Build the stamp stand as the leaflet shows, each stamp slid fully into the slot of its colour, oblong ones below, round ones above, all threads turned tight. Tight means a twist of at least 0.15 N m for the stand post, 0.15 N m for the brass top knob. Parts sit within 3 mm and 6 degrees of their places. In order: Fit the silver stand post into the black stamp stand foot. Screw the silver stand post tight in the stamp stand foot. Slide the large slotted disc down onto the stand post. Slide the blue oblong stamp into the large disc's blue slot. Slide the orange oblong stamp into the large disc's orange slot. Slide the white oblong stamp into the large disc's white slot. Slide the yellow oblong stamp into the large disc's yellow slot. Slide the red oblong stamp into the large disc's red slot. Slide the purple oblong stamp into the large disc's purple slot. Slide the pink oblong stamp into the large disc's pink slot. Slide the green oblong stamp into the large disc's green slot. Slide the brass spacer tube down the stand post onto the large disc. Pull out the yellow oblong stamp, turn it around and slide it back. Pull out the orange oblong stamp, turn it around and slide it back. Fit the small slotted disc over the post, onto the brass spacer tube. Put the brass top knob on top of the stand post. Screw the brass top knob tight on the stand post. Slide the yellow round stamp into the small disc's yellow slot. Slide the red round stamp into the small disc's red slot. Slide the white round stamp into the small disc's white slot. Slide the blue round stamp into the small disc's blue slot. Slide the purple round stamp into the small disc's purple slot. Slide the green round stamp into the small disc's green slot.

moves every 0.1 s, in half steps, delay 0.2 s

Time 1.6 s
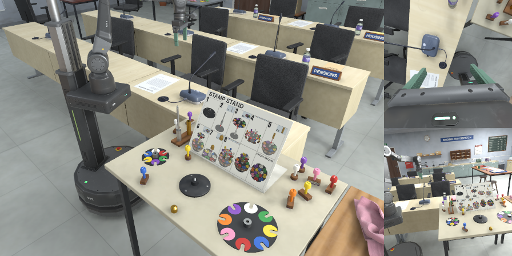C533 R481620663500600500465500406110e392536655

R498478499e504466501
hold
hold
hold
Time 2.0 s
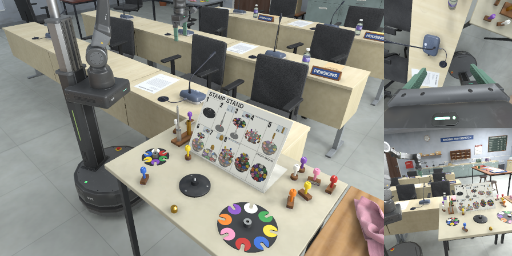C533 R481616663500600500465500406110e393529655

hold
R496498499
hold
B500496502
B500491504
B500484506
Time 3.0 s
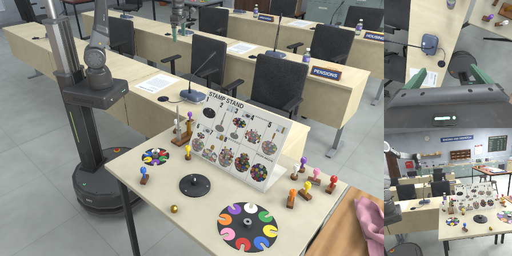C533 R477616659500600500467500405110e389530647

B500456518
B500452519
B499448521
B499443523
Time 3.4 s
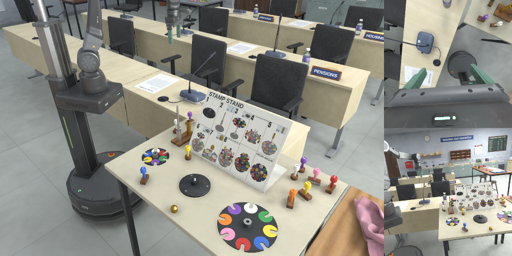C533 R471616649500600500472500404110e383530633

B500439525
B500436526
B500433528
B500430529
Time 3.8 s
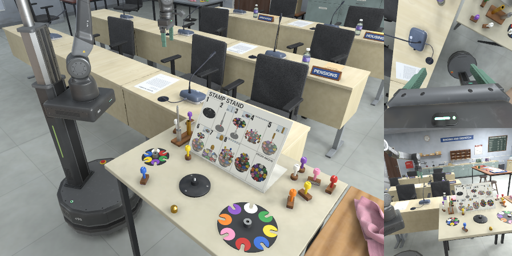C533 R462616635500600500479500402110e376530611

B500428529
B500427530
B500425531
B500424531
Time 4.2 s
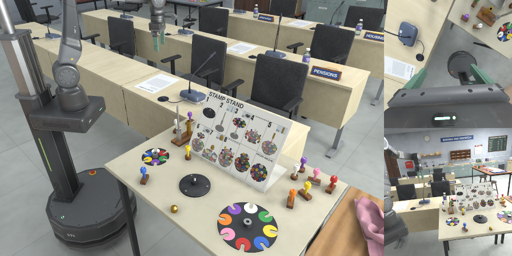C533 R454616616500600500487500401110e369530586

B500424531
B500425531
B500425531
B500426530
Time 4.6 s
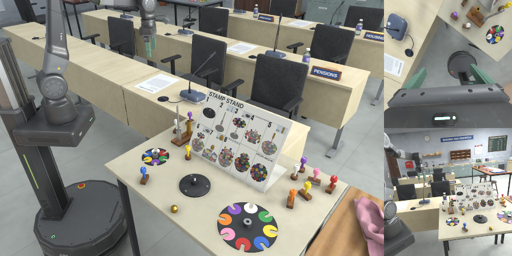C533 R446616596500600500496500400110e364530557

B500428529
B500430528
B500432528
B500435527
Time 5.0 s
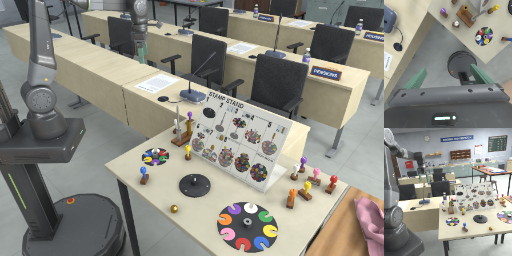C533 R440616575500600500505500400110e362530530

B500439525
B499443523
B499447522
B500451520
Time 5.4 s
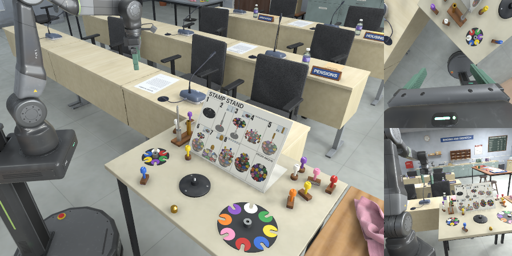C533 R437616557500600500513500401110e362530507

B500456518
B499461516
B499467514
B500472511
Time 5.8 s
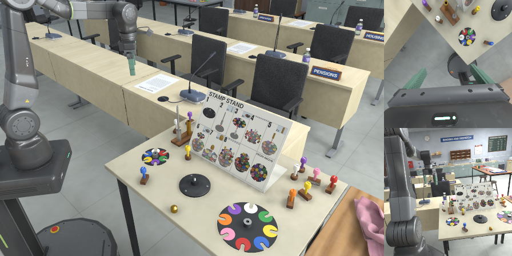C533 R435616543500600500519500402110e364530490

B500478509
B500484507
B500490504
B500495502
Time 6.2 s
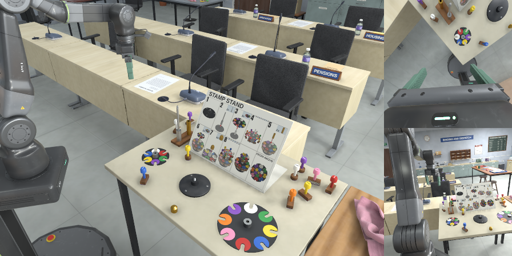C533 R434616536500600500522500402110e365530481

B501496503
B505491507
B510484512
B515477517
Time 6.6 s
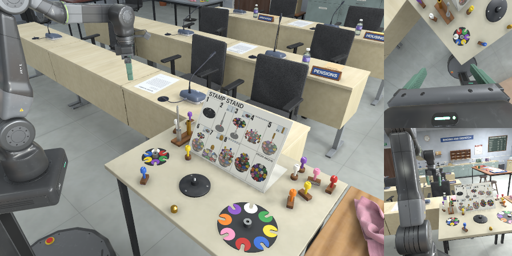C533 R434616535500600500523500403110e366530479

B519470522
B523464527
B526459531
B530454535
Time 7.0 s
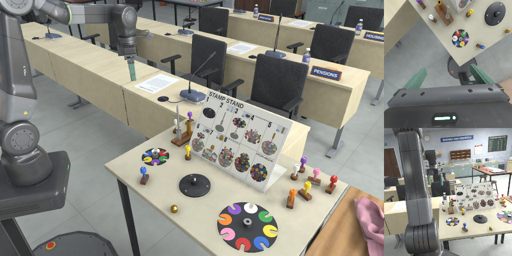C533 R439616532500600500528500404110e374530471

B533449538
B536446541
B537443543
B539441545
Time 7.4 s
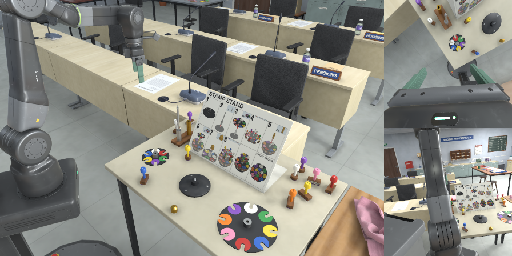C533 R447616526500600500538500408110e390530459

B540440546
B541440546
B540440546
B539441545
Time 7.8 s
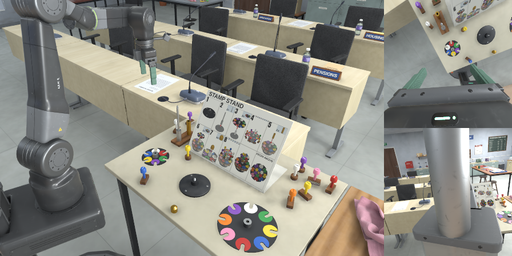C533 R459616521500600500550500413110e412530447

B538442544
B536445541
B533449539
B530454535
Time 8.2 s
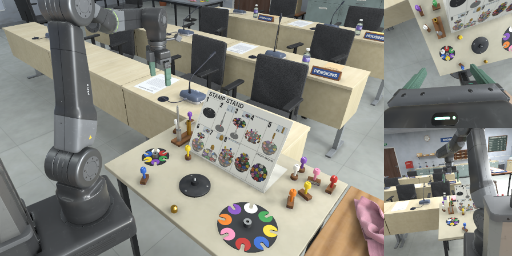C533 R472616517500600500562500422110e433530438

B527458532
B524463528
B520469523
B515476518
